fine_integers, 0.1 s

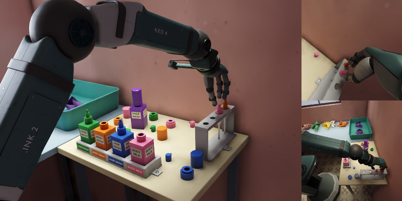R 752 -31 955, 14 -4 -99, 99 -2 14, 31, tips 15 24 124, 24 70 125, 6 70 125. Base. Camera 7 -395 1269, 71 61 -35, 63 -78 -7
75191,-3126,95476,21573,21071,1035,3076,1519,2402,12412,2362,6972,12494,621,6985,12521,0,0,0

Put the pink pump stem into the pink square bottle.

75232,-3257,95157,21516,21068,1062,3070,1511,2338,12402,2365,6965,12496,620,7037,12516,10,0,-2
